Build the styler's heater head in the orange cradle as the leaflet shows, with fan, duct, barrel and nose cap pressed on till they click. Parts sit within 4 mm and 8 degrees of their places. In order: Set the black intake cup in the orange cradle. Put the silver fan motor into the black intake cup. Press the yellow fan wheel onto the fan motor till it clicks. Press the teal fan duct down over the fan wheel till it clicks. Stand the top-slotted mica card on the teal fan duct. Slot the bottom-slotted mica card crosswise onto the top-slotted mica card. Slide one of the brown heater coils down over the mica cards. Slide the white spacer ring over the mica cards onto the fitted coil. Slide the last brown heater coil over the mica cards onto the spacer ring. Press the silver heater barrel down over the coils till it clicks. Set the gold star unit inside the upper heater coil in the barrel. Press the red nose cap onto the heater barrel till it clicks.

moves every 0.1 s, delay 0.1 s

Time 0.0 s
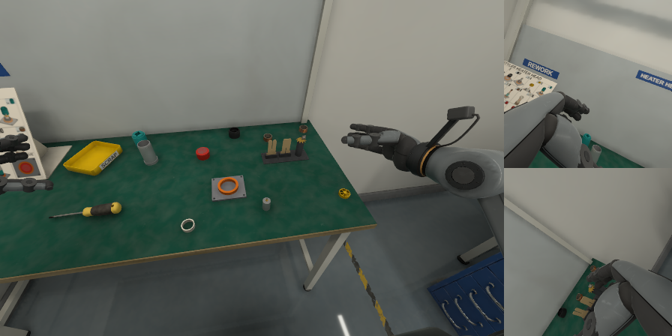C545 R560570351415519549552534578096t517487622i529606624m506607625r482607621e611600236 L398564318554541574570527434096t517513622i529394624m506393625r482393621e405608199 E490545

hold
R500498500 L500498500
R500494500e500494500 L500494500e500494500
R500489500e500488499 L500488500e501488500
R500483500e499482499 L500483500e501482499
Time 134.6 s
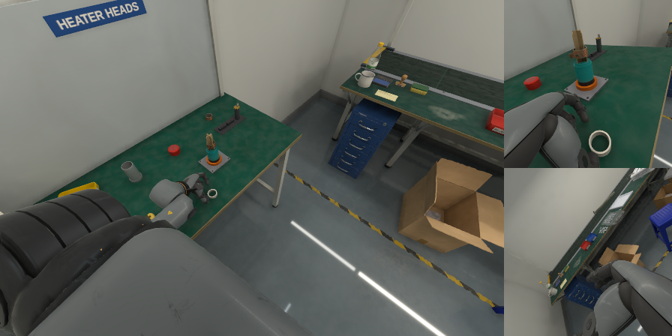C552 R628568277473520594592534519096t517487622i529606623m506607625r482607621e584597159 L458674355542590505524494403030t517485608i527422609m506456575r487460567e417608246 E535552

L505509500
L502505500
hold
hold
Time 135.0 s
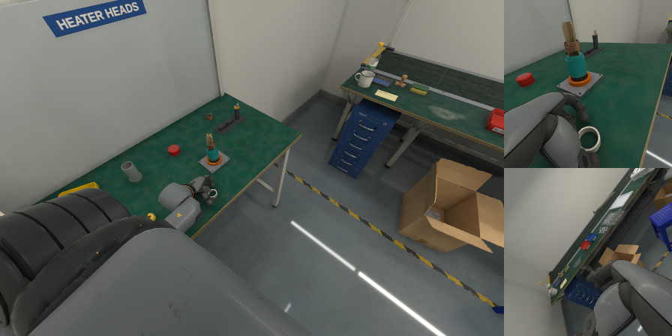C552 R628568277473519594592534519096t517487622i529606623m506607625r482607621e584597159 L461678355543590506524494403030t517485608i527422609m506456575r487460567e419609247 E535552

hold
hold
L499502500
L499504500
L500506500
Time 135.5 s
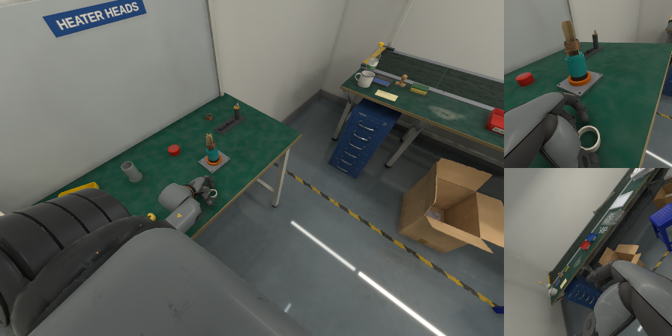C552 R628568277473519594592534519096t517487622i529606623m506607625r482607621e584597159 L460678355542590506524494403030t517485608i527422609m506456575r487460567e419609247 E535552

L500506500
L500500500
hold
Lt499501500
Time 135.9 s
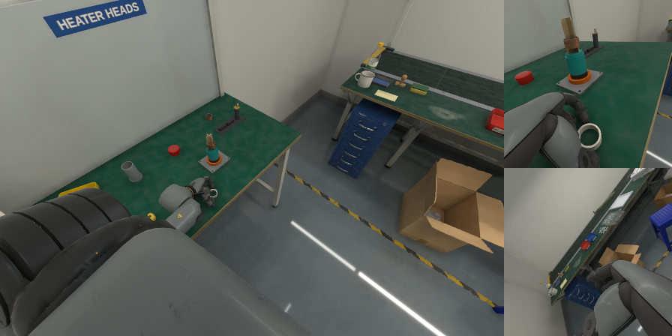C552 R628568277473519594592534519096t517487622i529606623m506607625r482607621e584597160 L461679356543590506524494403029t518485608i527422609m506456575r487460567e419609247 E535552

hold
hold
hold
Lt500498500i500502500
L500500500t500493500i499508500
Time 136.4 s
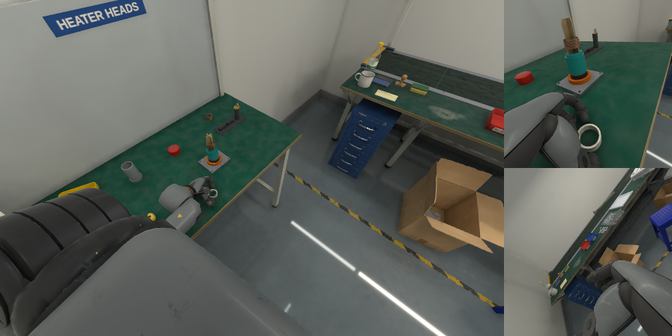C552 R628568277473519594592534519096t517487622i529606623m506607625r482607621e584597159 L460679355542590506524494403030t517486608i527422609m506456575r487460567e419609247 E535552

Lt500488500i499512500
Lt500489500i499512500
Li500502500
Lt501501499i500502498m500500499r500500499
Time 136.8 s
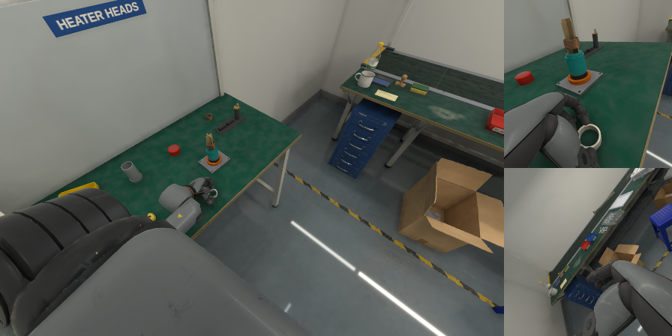C552 R628568277473519594592534519096t517487622i529606623m506607625r482607621e584597160 L461679355543590506524494403018t517478609i526430610m506456575r487460567e419609247 E535552

Lt501497498i499507496m500500497r500500497
Lt501494497i499511495
Lm500500497r500500497
Lt501489497i499511496m500500497r500500497
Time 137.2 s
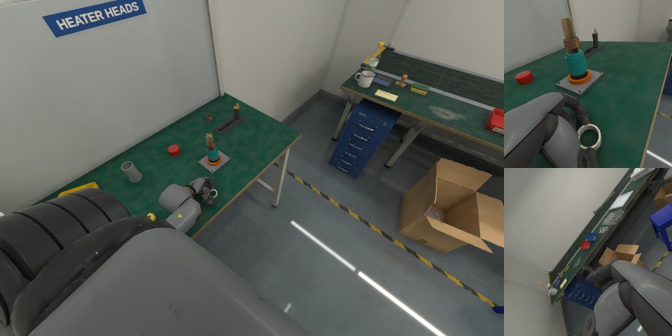C552 R628568277473519594592534519096t517487622i529606623m506607625r482607621e584597159 L461679355542590505524494403018t517478608i526432608m506456572r487460564e419609247 E535552

Lm500500497r500500497
Lm500500497r500500497
Lm500500497r500500497
L500499500
